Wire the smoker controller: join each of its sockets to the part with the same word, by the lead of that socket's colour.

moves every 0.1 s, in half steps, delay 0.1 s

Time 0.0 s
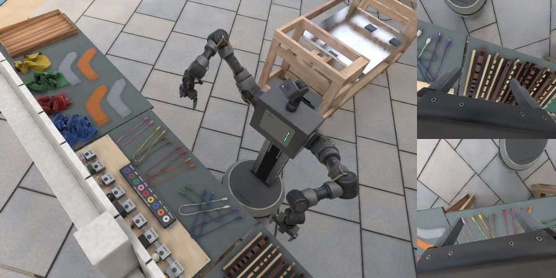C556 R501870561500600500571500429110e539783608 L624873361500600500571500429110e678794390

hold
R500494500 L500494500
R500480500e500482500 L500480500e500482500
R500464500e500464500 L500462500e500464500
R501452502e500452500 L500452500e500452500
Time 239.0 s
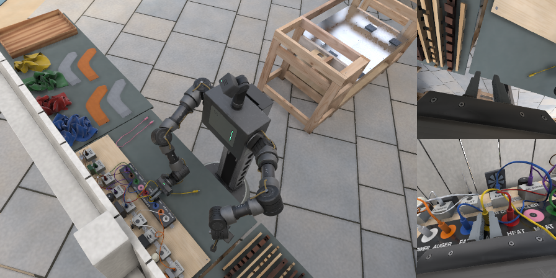C556 R453925419428527436434500575012e466855482 L555884361522594526424500565028e591795369

R500518500503500497500e498498501
R501524502
R501528502
R501528502503500497500e502506499
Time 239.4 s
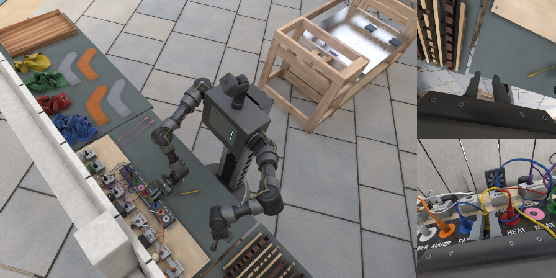C556 R453927419428527436434500575012e466855482 L555884361522594526424500565028e591795369

R499530503506500493500e499502503
R499532503e498500501
R499530503e501500502
R500518500506500493500e495498504
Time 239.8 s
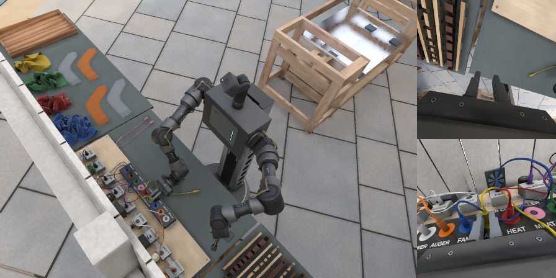C556 R453927419428525436434500575013e466856483 L555884362522594526424500565028e591795369

R500506500505500496500e489500509
R500500500503500497500e489500509
R500498500e493498505
Re498494501
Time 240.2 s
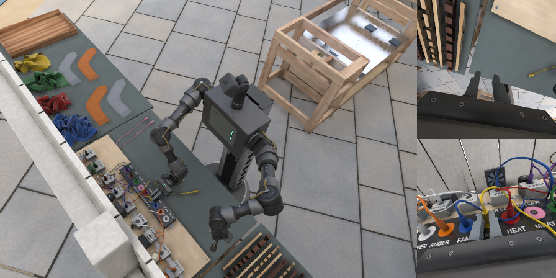C556 R453927419428527436434500575012e464857485 L555884361522594526424500565028e591795369

hold
hold
hold
hold
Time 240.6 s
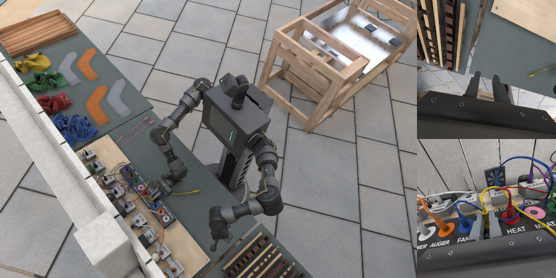C556 R453927419428528436434500575012e464856485 L555884361522594526424500565028e591795369

R501498502500500500515
hold
hold
R501498502
hold
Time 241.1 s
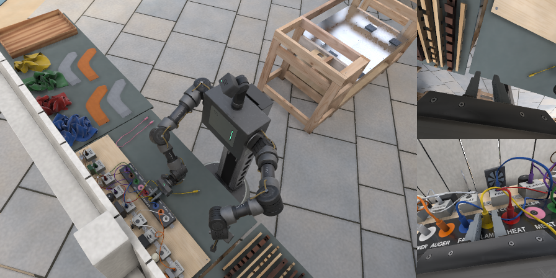C556 R453927419428528436434500575027e463856485 L555884361522594526424500565028e591795369

hold
hold
hold
hold
R514490513
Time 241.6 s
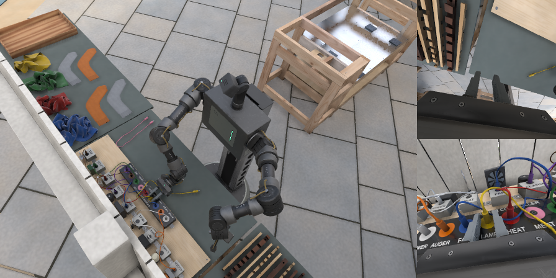C556 R453927419428528436434500575027e463856485 L555884361522594526424500565028e591795369

R528474525503498501500
R531450528511492504500e448546566
R524428520521482508500e442522568
R511416506535470516500
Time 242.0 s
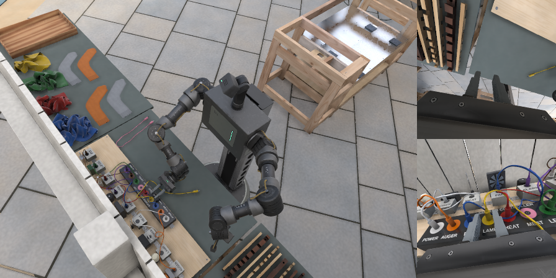C556 R458920423430530436431495573027e458862492 L555884361522594526424500565028e591795369

R501420493545460520500e468368487
R493428494553468517500e499322452
R481436506556486513500e526320443
R473440523559500510500e538336457 L498502505500500500503
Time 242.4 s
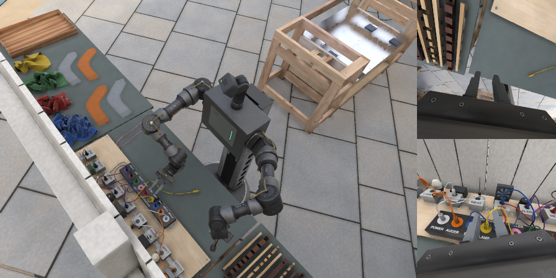C556 R457906423441543432420468550027e451844493 L555884361522594526424500565028e591795369

R461444547565510505500e540336476 L489508526
R458452570570516496500e542350491 L477514553501504497500
R459464587571524487500e537364506 L465522580502510495500
R463476596569528477500e536384513 L454530602504516494500
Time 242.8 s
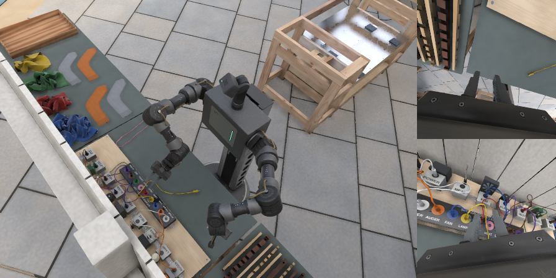C556 R450896433436566460423448537027e458813488 L552886368524594526425500567031e590796369

R464484600565532468500e522412521 L447538620506522493500
R468486603560534461500e500448526 L444542633507526491500
R472490603553538456500e474480535 L441542636508528488500
R473492605544542451500e470486537 L440542639508530488500
